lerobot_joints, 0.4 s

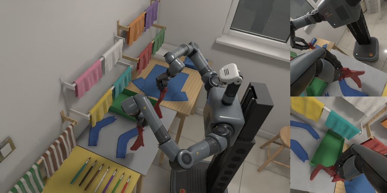R joints 98 78 -60 117 -87 107 -89, 422 -141 322, -16 9 -98, 83 -52 -18, 0, tips 16 44 121, 24 56 125, 6 56 124, -13 51 121. L joints 78 63 -41 92 128 -109 -75, 522 178 311, 14 3 -99, 69 72 12, 0, tips 19 -47 120, 25 -61 126, 6 -55 124, -13 -51 121. Torso joints 546. Base. Camera 465 1039 1346, 4 -73 -68, -99 -12 7
{"right_j1.pos": 97.6, "right_j2.pos": 78.0, "right_j3.pos": -59.6, "right_j4.pos": 117.1, "right_j5.pos": -87.0, "right_j6.pos": 107.4, "right_j7.pos": -89.1, "right_grip.pos": 0, "right_thumb_x.pos": 16.0, "right_thumb_y.pos": 44.3, "right_thumb_z.pos": 120.9, "right_index_x.pos": 24.3, "right_index_y.pos": 56.1, "right_index_z.pos": 124.6, "right_middle_x.pos": 5.6, "right_middle_y.pos": 56.1, "right_middle_z.pos": 124.0, "right_ring_x.pos": -12.9, "right_ring_y.pos": 50.6, "right_ring_z.pos": 120.9, "left_j1.pos": 78.0, "left_j2.pos": 63.2, "left_j3.pos": -40.9, "left_j4.pos": 91.7, "left_j5.pos": 127.6, "left_j6.pos": -109.1, "left_j7.pos": -75.2, "left_grip.pos": 0, "left_thumb_x.pos": 19.2, "left_thumb_y.pos": -47.0, "left_thumb_z.pos": 120.3, "left_index_x.pos": 24.8, "left_index_y.pos": -61.5, "left_index_z.pos": 125.5, "left_middle_x.pos": 5.6, "left_middle_y.pos": -55.3, "left_middle_z.pos": 124.2, "left_ring_x.pos": -13.0, "left_ring_y.pos": -51.4, "left_ring_z.pos": 120.8, "t1.pos": 546.4, "forward.pos": 0.0, "left.pos": 0.0, "turn_left.pos": 0.0}

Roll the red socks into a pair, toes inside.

{"right_j1.pos": 97.4, "right_j2.pos": 78.1, "right_j3.pos": -59.7, "right_j4.pos": 117.4, "right_j5.pos": -87.2, "right_j6.pos": 107.2, "right_j7.pos": -88.9, "right_grip.pos": 0, "right_thumb_x.pos": 20.5, "right_thumb_y.pos": 69.0, "right_thumb_z.pos": 107.9, "right_index_x.pos": 22.4, "right_index_y.pos": 37.9, "right_index_z.pos": 116.3, "right_middle_x.pos": 5.6, "right_middle_y.pos": 47.1, "right_middle_z.pos": 119.8, "right_ring_x.pos": -13.0, "right_ring_y.pos": 50.5, "right_ring_z.pos": 120.9, "left_j1.pos": 83.8, "left_j2.pos": 62.7, "left_j3.pos": -49.0, "left_j4.pos": 91.1, "left_j5.pos": 128.3, "left_j6.pos": -110.6, "left_j7.pos": -88.9, "left_grip.pos": 0, "left_thumb_x.pos": 21.1, "left_thumb_y.pos": -68.8, "left_thumb_z.pos": 108.3, "left_index_x.pos": 22.8, "left_index_y.pos": -39.6, "left_index_z.pos": 116.6, "left_middle_x.pos": 5.6, "left_middle_y.pos": -47.8, "left_middle_z.pos": 120.0, "left_ring_x.pos": -13.1, "left_ring_y.pos": -51.4, "left_ring_z.pos": 120.8, "t1.pos": 549.1, "forward.pos": 0.0, "left.pos": 0.0, "turn_left.pos": 0.0}
